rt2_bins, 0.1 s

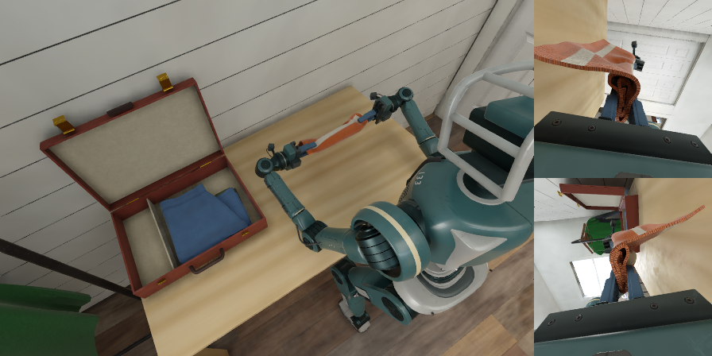R 500 -130 171, 1 99 -10, 12 -10 -99, 15. L 499 102 169, -1 -99 -11, -11 -11 99, 18. Base. Camera -37 514 1006, 51 -20 -84, -49 -87 -9

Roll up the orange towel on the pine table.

0 129 128 127 126 104 131 232 128 128 127 129 104 125 217 128 128 128
